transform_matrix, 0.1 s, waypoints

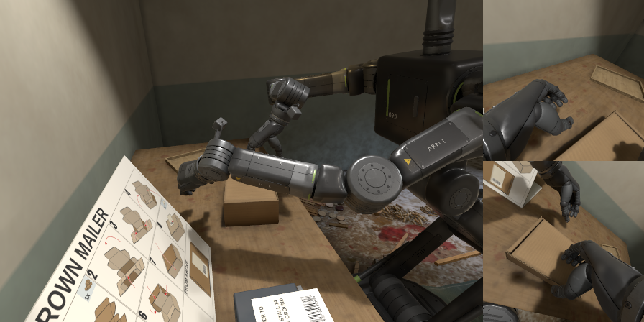R 459 -67 917, -12 2 -99, 98 -14 -12, 59, tips 15 9 125, 21 83 126, 4 83 126, -13 83 122, -27 84 109. L 649 -48 909, -28 -65 -71, -92 39 0, 31, tips 15 -24 124, 21 -70 126, 4 -70 125, -12 -70 121, -27 -72 109. Base. Camera 646 714 1277, -13 -91 -39, -98 17 -6
right matrix: 0.138 0.983 -0.123 0.459 0.990 -0.137 0.018 -0.067 0.001 -0.124 -0.992 0.917; gripper: 0.059; thumb: 0.015 0.009 0.125; index: 0.021 0.083 0.126; middle: 0.004 0.083 0.126; ring: -0.013 0.083 0.122; little: -0.027 0.084 0.109
left matrix: -0.275 -0.921 -0.276 0.649 -0.655 0.390 -0.648 -0.048 0.704 0.002 -0.710 0.909; gripper: 0.031; thumb: 0.015 -0.024 0.124; index: 0.021 -0.070 0.126; middle: 0.004 -0.070 0.125; ring: -0.012 -0.070 0.121; little: -0.027 -0.072 0.109
base: 0.000 0.000 0.000

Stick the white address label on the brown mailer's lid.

right matrix: 0.139 0.983 -0.117 0.458 0.990 -0.138 0.018 -0.069 0.001 -0.118 -0.993 0.921; gripper: 0.058; thumb: 0.015 0.010 0.125; index: 0.021 0.084 0.126; middle: 0.004 0.084 0.126; ring: -0.013 0.084 0.122; little: -0.027 0.086 0.109
left matrix: -0.276 -0.921 -0.276 0.649 -0.654 0.390 -0.648 -0.048 0.704 0.002 -0.710 0.909; gripper: 0.032; thumb: 0.015 -0.023 0.124; index: 0.021 -0.071 0.125; middle: 0.004 -0.069 0.125; ring: -0.013 -0.071 0.121; little: -0.027 -0.073 0.109
